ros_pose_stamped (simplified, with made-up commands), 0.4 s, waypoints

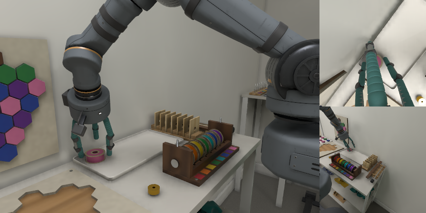R 595 240 36, 34 -28 -90, -21 -95 22, 76. Base. Camera 53 609 308, 61 -76 -23, -78 -63 0
pose: {position: {x: 0.5946, y: 0.2398, z: 0.0357}, orientation: {x: 0.970, y: -0.084, z: 0.188, w: 0.128}}
gripper: {position: 0.0756}
base: {forward: 0.0000, left: 0.0000, turn_left: 0.000}

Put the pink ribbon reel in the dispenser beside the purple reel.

pose: {position: {x: 0.5949, y: 0.2400, z: 0.0318}, orientation: {x: 0.970, y: -0.084, z: 0.188, w: 0.127}}
